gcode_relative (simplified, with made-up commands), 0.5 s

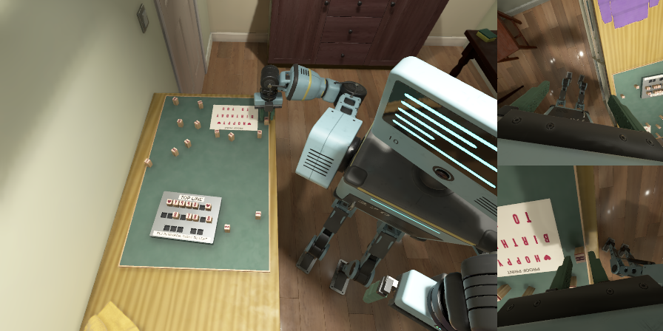R -143 -561 52, 1 0 -100, -58 82 0, 31. L 432 10 446, 0 0 -100, 0 -100 0, 110. Base. Camera 596 -184 949, -46 -29 -84, -54 84 0

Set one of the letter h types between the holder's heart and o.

T1 G91 G1 X0.0 Y0.1 Z-8.4 A-0.1 B0.0 C0.2 S31.3
